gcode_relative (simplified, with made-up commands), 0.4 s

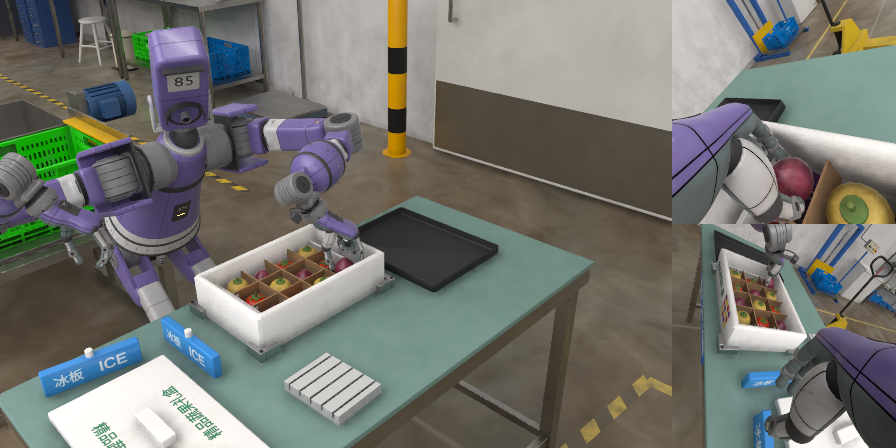R 359 -391 233, 0 1 -100, 62 78 0, 32, tips 15 23 124, 21 70 126, 4 70 126, -13 70 122. L 571 121 79, 8 -3 -100, -65 -76 -3, 28, tips 15 -18 124, 15 -77 125, 6 -44 63, -10 -43 56. Base. Camera 1586 -831 905, -66 60 -46, 69 72 -4

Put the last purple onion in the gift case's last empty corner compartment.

T1 G91 G1 X0.0 Y0.0 Z0.0 A0.0 B0.0 C0.0 S32.4
T2 G91 G1 X0.2 Y0.0 Z-23.8 A0.0 B0.0 C0.0 S13.2
T2 M100 (middle) 0.0 -1.0 -1.0
T2 M100 (ring) -1.0 -1.3 -0.5
